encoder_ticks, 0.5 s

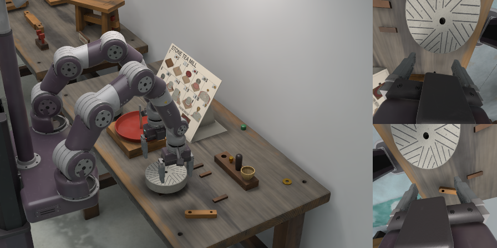R joints -14 31 26 97 5 25 -77, 433 -85 123, 0 4 -100, 100 -6 0, 94. L joints -10 33 29 94 7 24 -86, 440 109 100, 0 -5 -100, -100 1 0, 94. Torso joints 757. Base. Camera -183 -1551 1395, 34 76 -55, 91 -41 0
1884,2398,2342,3156,2104,2337,1177,94,1929,2427,2373,3120,2125,2317,1065,94,757,0,0,2048

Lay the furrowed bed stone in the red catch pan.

1861,2458,2350,3106,2124,2310,1147,94,1931,2427,2373,3121,2127,2317,1065,94,757,0,0,2048
